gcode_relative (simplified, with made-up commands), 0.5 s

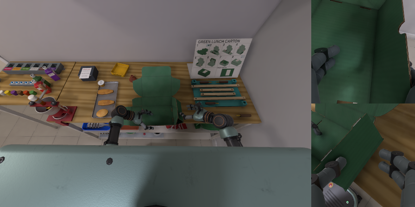R 410 -192 107, 53 52 -67, 65 -76 -8, 54, tips 0 -37 146, 12 34 147, -12 34 147. L 367 34 31, 5 -74 -67, -99 -14 9, 89, tips 0 55 145, 12 -46 147, -12 -56 146. Base. Head 1 62. Camera 110 -1 761, 47 1 -88, 1 -100 0

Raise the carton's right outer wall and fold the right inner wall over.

T1 G91 G1 X22.4 Y-21.9 Z-19.9 A1.6 B0.9 C1.0 S68.0
T1 M100 (thumb) 0.0 -7.1 -0.4
T1 M100 (index) 0.0 6.2 -0.1
T1 M100 (middle) 0.0 6.2 -0.1
T2 G91 G1 X0.0 Y0.0 Z0.0 A0.0 B0.0 C0.0 S73.7
